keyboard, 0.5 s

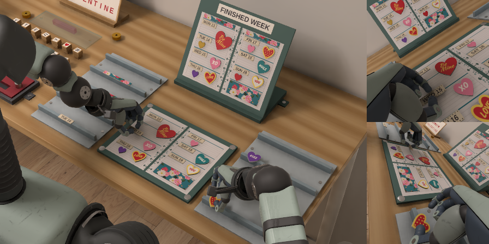R 65 981 768, -37 93 -3, -8 0 100, 22, tips 13 16 90, 13 63 92, 5 37 62, -8 34 55. L -118 996 983, 31 93 -21, -59 1 -81, 3, tips 14 -27 90, 15 -48 92, 5 -36 58, -8 -35 51. Base. Camera 1011, 0 70 71, 100 0 0

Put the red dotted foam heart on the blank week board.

R> a2 w1 L> a1 x3
